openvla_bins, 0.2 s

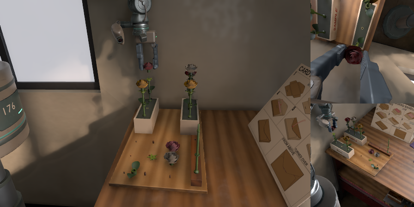R -51 -157 951, 4 91 41, -99 -2 15, 43. Base. Camera 1302, -4 -91 -41

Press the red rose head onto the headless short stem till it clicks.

129 133 130 128 128 128 94 128 128 128
